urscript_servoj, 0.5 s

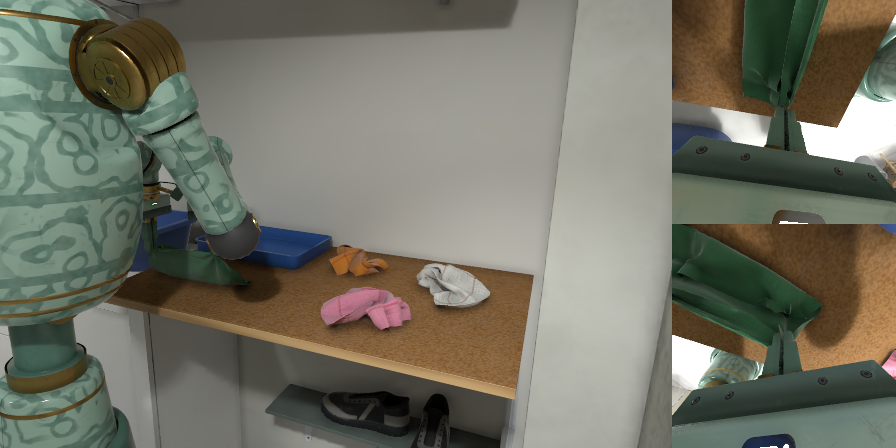R joints 27 10 -42 106 139 156 124, 372 -82 100, 0 0 -100, 62 -79 0, 2. L joints 31 23 -51 109 89 -136 19, 362 112 82, 0 0 -100, -100 0 0, 3. Torso joints 459. Base. Camera -486 -799 440, 87 42 -25, 43 -90 1
servoj([0.4723, 0.1798, -0.7313, 1.8487, 2.4277, 2.7259, 2.1640]) # right
rq_move(250) # right
servoj([0.5464, 0.3942, -0.8969, 1.8937, 1.5577, -2.3802, 0.3274]) # left
rq_move(249) # left
set_torso([0.459])
set_base([0.000, 0.000, 0.0000])

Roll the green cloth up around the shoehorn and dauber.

servoj([0.4873, 0.1860, -0.7355, 1.8459, 2.4422, 2.7291, 2.1367]) # right
rq_move(247) # right
servoj([0.5590, 0.3924, -0.8979, 1.8887, 1.5706, -2.3872, 0.3329]) # left
rq_move(247) # left
set_base([0.000, 0.000, -0.0002])
